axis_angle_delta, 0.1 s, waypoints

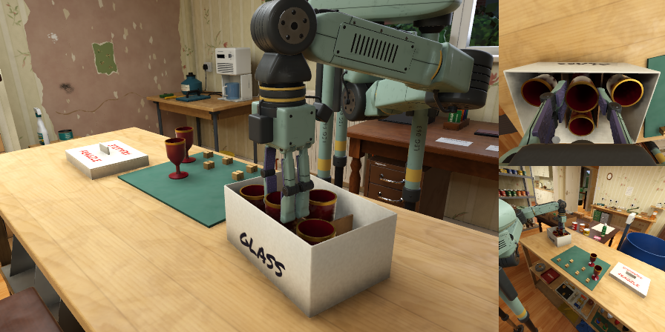R 790 -38 974, 0 0 -100, -55 -83 0, 50. Base. Camera 1253 134 1208, -85 -41 -34, -43 90 -3

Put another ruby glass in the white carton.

position: 0.0 0.0 -1.5; gripper: 4.6
base: 0.0 0.0 0.0
